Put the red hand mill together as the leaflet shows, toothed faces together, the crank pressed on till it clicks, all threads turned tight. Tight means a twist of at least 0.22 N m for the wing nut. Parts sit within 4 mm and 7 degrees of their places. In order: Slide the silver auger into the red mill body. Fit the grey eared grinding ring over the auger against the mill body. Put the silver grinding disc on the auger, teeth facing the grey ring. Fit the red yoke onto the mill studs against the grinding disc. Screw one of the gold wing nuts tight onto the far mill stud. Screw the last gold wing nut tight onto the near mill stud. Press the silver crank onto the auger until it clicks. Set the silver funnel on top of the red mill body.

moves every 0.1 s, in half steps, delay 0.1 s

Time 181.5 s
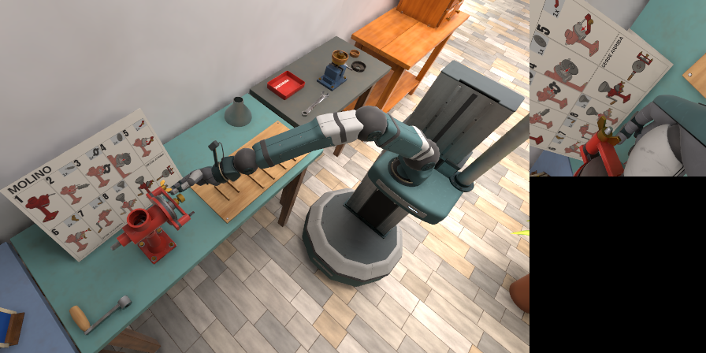C556 R450692363421504439464577552030t515517624i515580626m506543574e587642394

Ri504466491
Ri503465491
hold
R503474495i504465490
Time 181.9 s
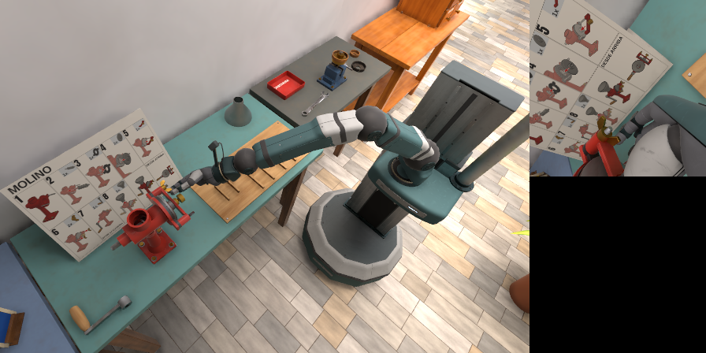C556 R450692363421504439464577552029t515517624i515580626m506543574e587642394

R502494498
R501510506t500504500i503482497
R521512527501502504500i501497500
R550506550503504504500i499506501
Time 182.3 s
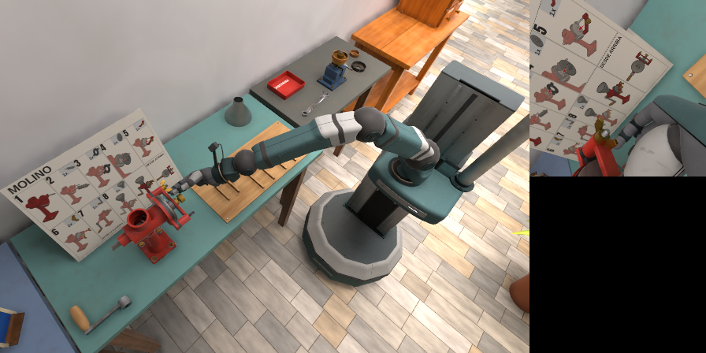C556 R449694363421503439463577552024t515518624i516570624m506543574e586644394

R574506572516500501500t500503500i499509501
R584514580534492498500t500501500i499499500
R591516585546486496500t501508499i501488498m500500499
R595516585554482494500t500502500i500495500m500500501
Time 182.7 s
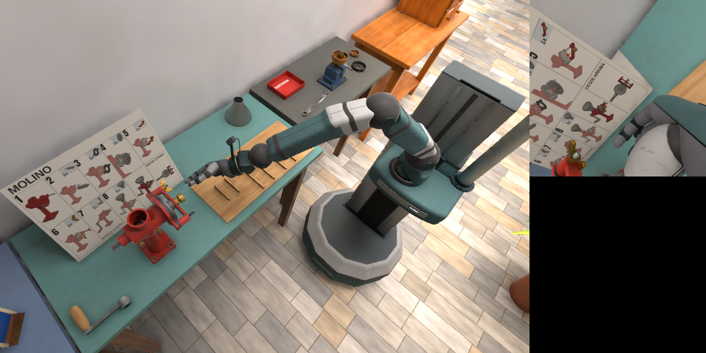C556 R466697378422512439461567563022t515522624i515573625m506543574e597629401

R596518582558478494500t500506499i500497499m500501500
R596518580557476492500t500512497i501491498m500500498
R595518576557476490500t500498501i500502501m500500501
R595518576557474488500m500500501
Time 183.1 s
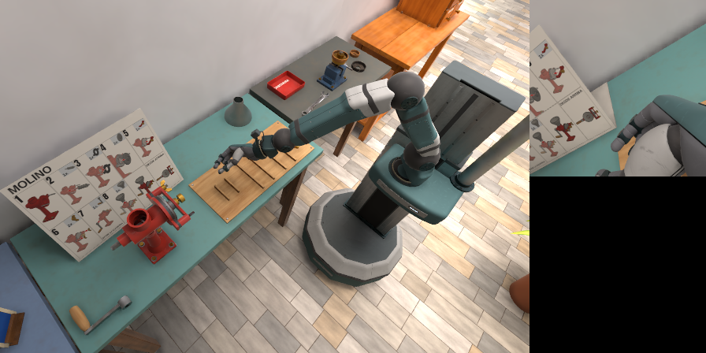C556 R484702393431537438454544577012t516529623i516566624m506544573e606621406

R595520576556474486500
R593520577554472484500
R593520577554472482500
R593520577551472480500
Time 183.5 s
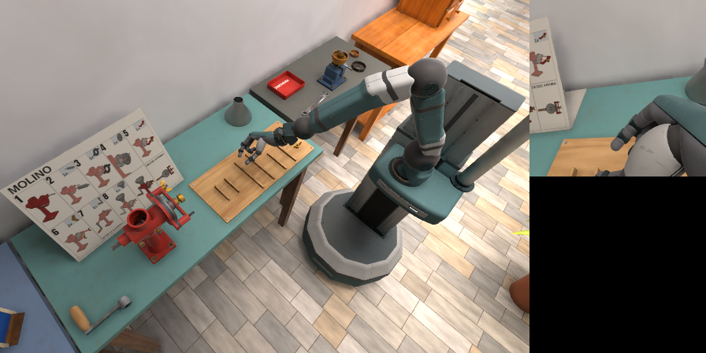C556 R504707409447566447442517580018t515524625i516570626m506544574e619613410

R594522579549472479500
R594522579549470479500
R593522577547470477500
R591522573542472476500
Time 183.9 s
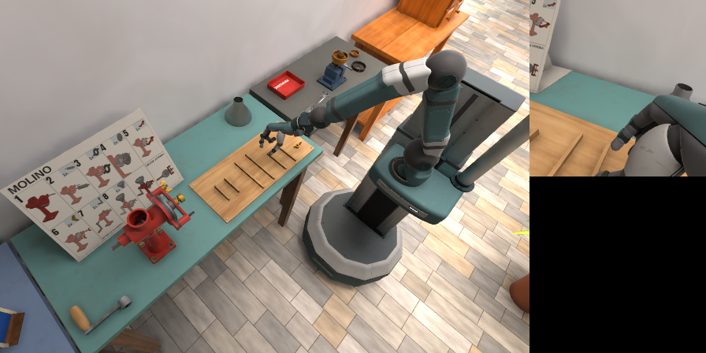C556 R525713426466588466427499569018t515524625i516570626m506544574e629609413

R586522570538474477500
R577520565535474477500
R567516557529478479500
R558514550523482482500
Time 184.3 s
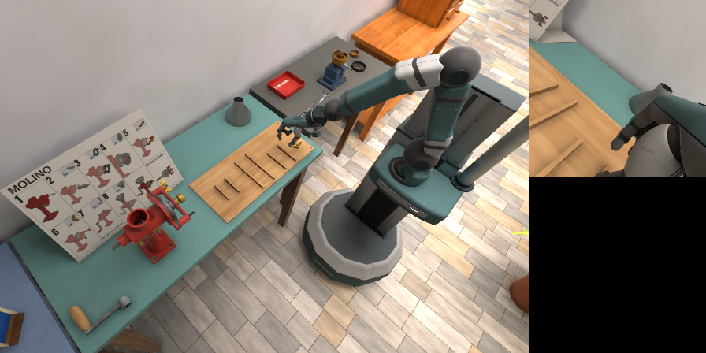C556 R544718440486598488415494552018t515524625i516570626m506544574e637607414

R548512542519486484500
R539510534514488487500
R524506520509494492500
hold
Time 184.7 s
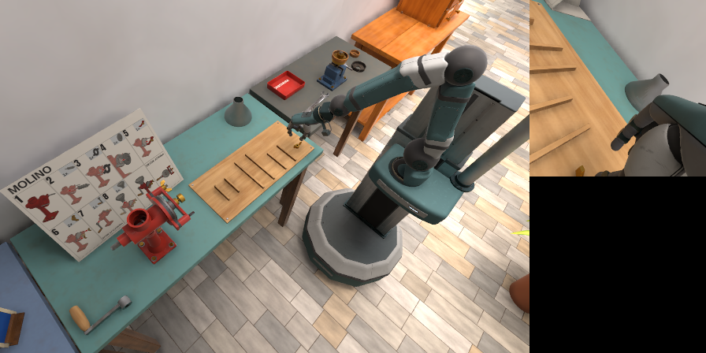C556 R554720449498600501409497541018t515524625i516570626m506544574e640606415

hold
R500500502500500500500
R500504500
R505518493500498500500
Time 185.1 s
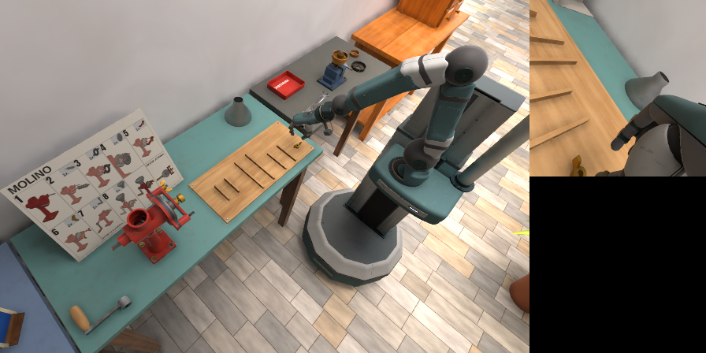C556 R556721450499600502408498540018t515524625i516570626m506544574e641606415

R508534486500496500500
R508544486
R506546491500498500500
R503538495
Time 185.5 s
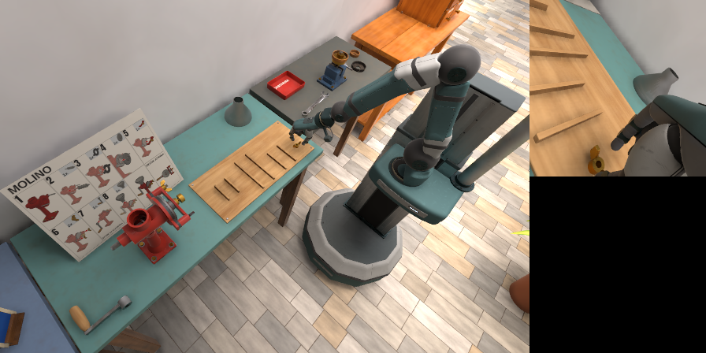C556 R557728448499600503408498538018t515524625i516570626m506544574e637607416

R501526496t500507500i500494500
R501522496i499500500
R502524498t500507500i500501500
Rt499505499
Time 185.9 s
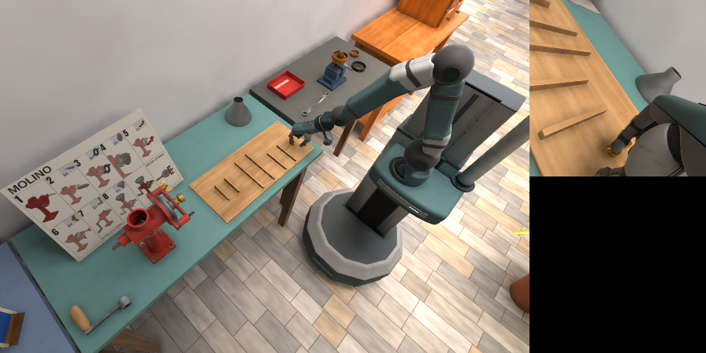C556 R556730448496600504408495538011t516530625i515567625m506544574e634608418

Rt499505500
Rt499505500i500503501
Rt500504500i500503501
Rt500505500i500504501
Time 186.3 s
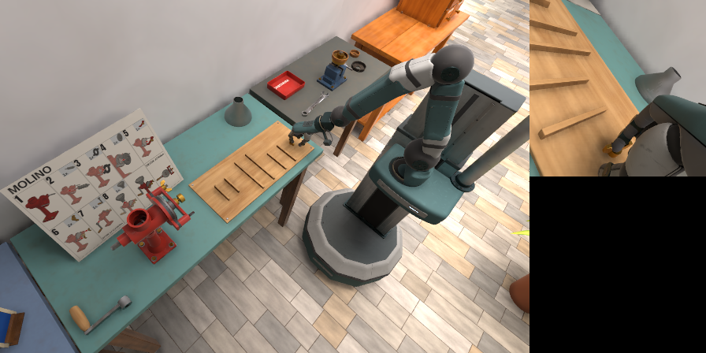C556 R557731448496600504408495538006t515535625i515568624m506544574e634608418

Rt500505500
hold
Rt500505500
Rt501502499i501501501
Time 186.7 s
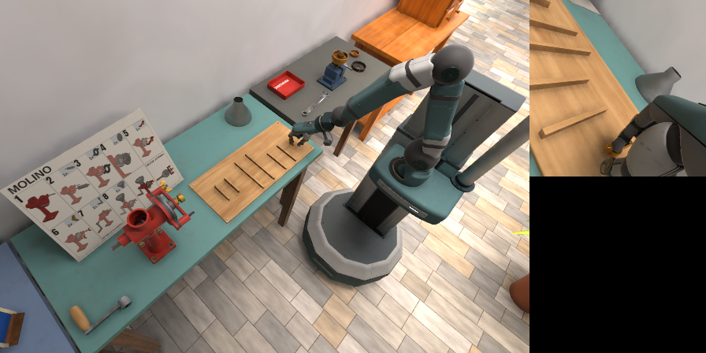C556 R557731448496600504408495538001t515540625i515569624m506544574e634608418

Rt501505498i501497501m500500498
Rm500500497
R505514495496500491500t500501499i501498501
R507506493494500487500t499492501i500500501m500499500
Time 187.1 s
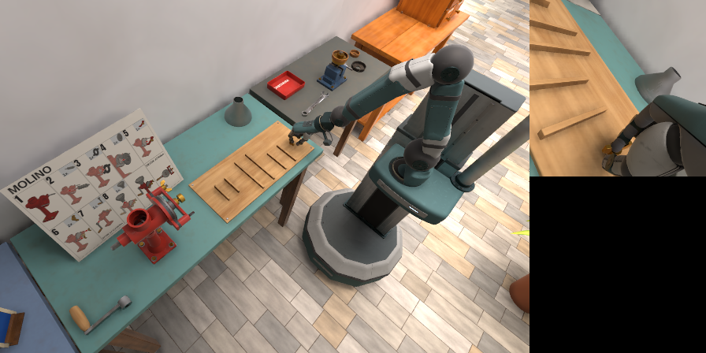C556 R556731448496600504408495538000t516544623i515567624m506544572e634608418

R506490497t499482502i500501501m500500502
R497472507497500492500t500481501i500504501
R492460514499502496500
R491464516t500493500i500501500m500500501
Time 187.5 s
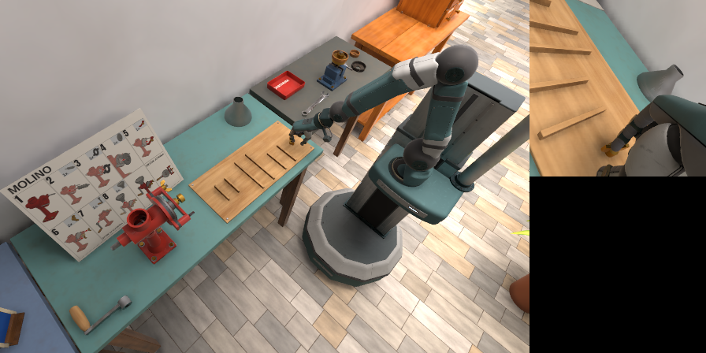C556 R557726449502600501408501539015t515526624i516570625m506544574e637607416

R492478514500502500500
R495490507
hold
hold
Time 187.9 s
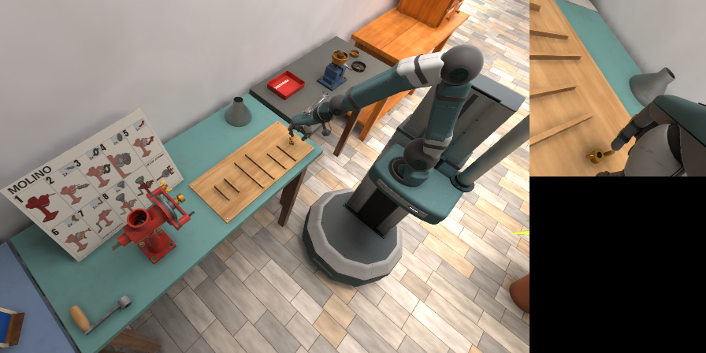C556 R556723450502600501408501540018t515523625i515570625m506543574e639607416

hold
R489514506500500502500
R477526510501500504500
R477538510501500504500
R485538505501500504500
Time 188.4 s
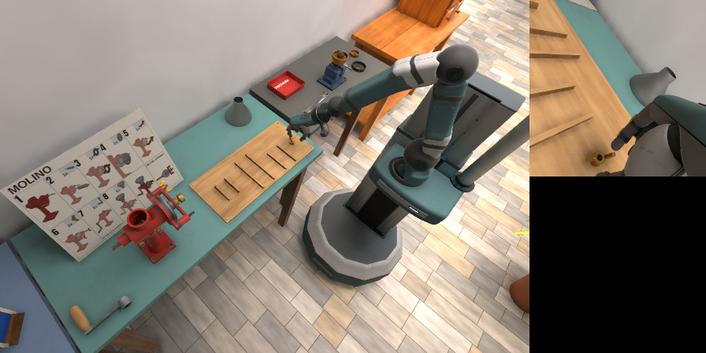C556 R553725451501600502408500540018t515523625i515570625m506543574e635608418

R494532501
R498524500t500507500i500496500
R500516500
R500508500i500496500
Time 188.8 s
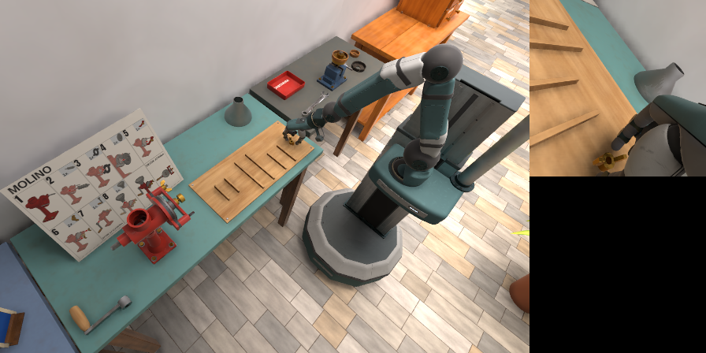C556 R551732452499600502408499540017t515524625i515569625m506543574e629610420

Rt500506500i500496500
Rt500506499i500496500
R500506502t500507499i500496500
Rt500507499i500495500
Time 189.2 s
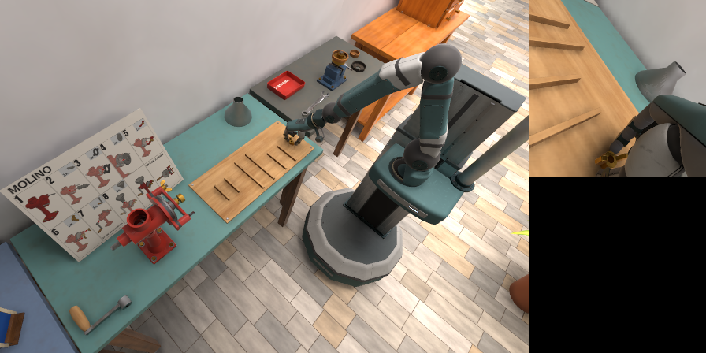C556 R551732452500600502408499540010t515528625i516564625m506543574e628610421

Ri500495500
Rt500501500i500499500
Rt501506498i501495498m500500499
Rt501511497i502491497m500500497
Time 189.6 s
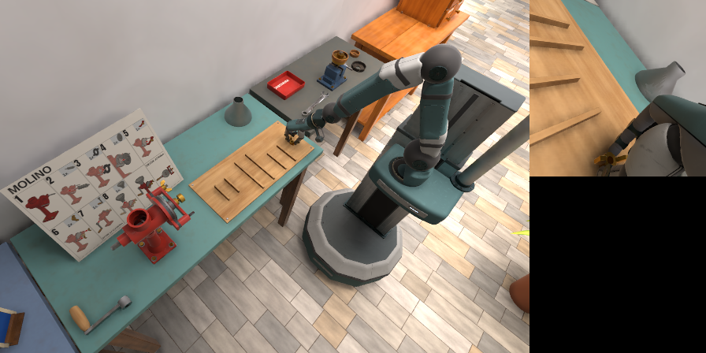C556 R551733452500600502408499540006t515531625i515561626m506543574e628610421

Rt501514496i502488496
Rt501514496m500500497
R500502500i501489496m500500497
R500492500m500500497
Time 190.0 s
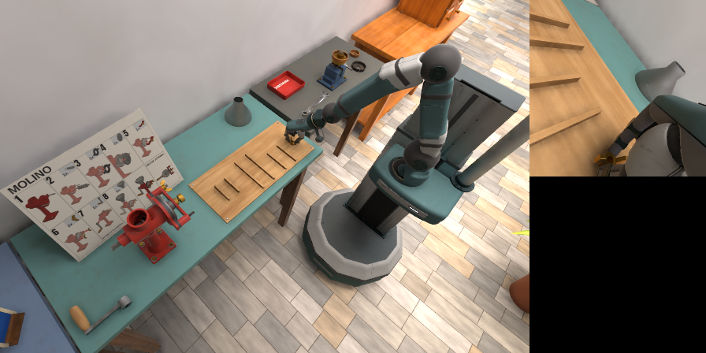C556 R551733452500600502408499540004t515532624i516560625m507544571e628610421

R498476500m500500497
R497452496498502502500t501513496m500500497
R492436487495504505500
R475434464488512512500m500500497
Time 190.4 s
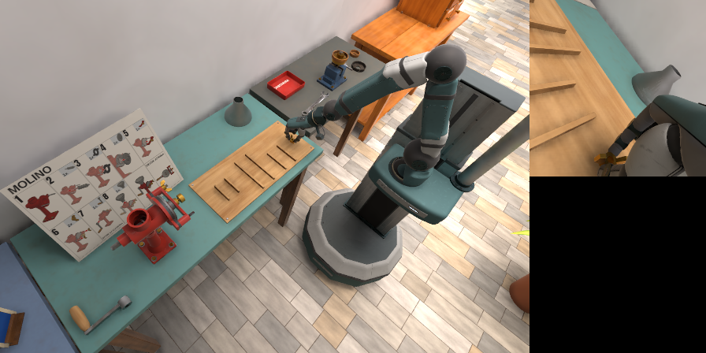C556 R551726452498600501409498541004t515533624i516560625m507544567e634608417

R454440439477518520500
R439456420468524526500m500500497
R433470409460528528500
R429478401454528529500
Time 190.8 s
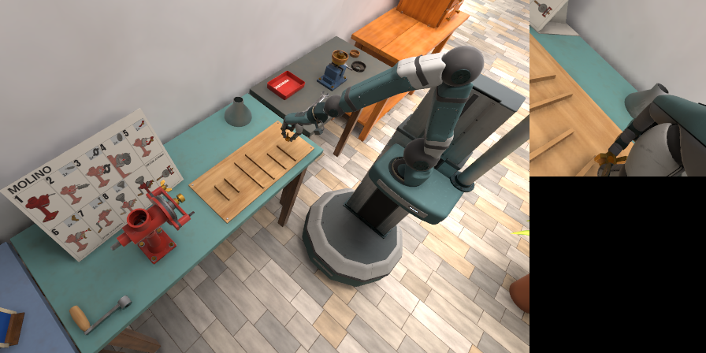C556 R542715440485598488415494552004t515533624i516560625m507544565e638607414

R426478398452528529500m500501499
R426480398450526527500
R426482398447524524500
R428482397445524522500
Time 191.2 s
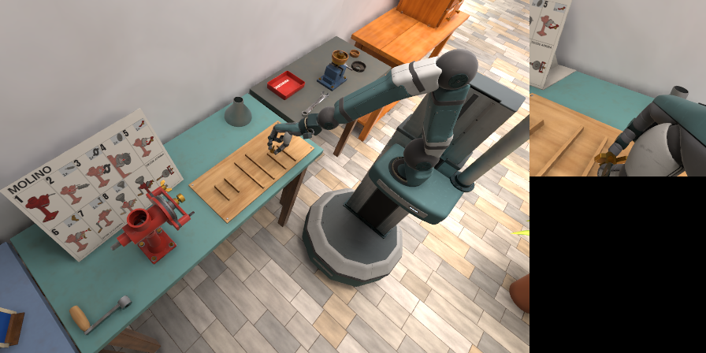C556 R526710419462584462428499569004t515533624i516560625m507545563e633608411

R426482398443522521500
R426484398440522519500
R426484398440520515500
R426484396437520513500
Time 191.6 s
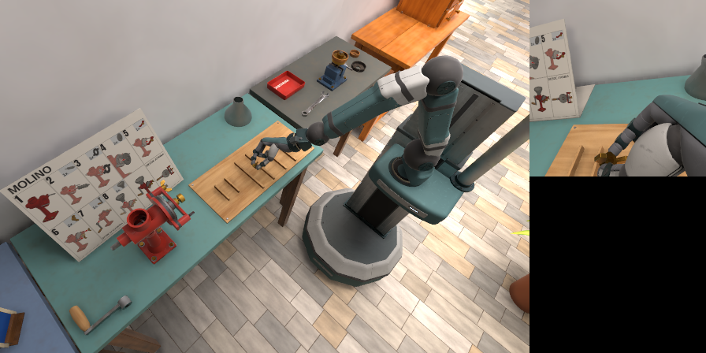C556 R510705398443558441440519577004t515533624i516560625m507545563e623611408

R426484396437518511500
R426486396439516509500
R425488398442512506500
R428490407454508504500
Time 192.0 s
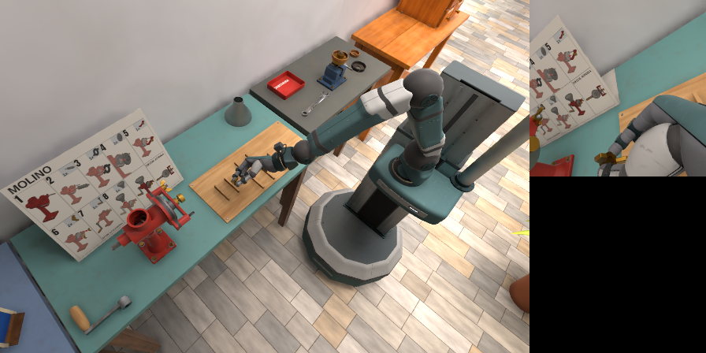C556 R494701376431524431447548570004t515533624i516560625m507545563e612617401

R432492417466504502500
R438496428478500500500
R444500439488498500500
R453500452494496501500
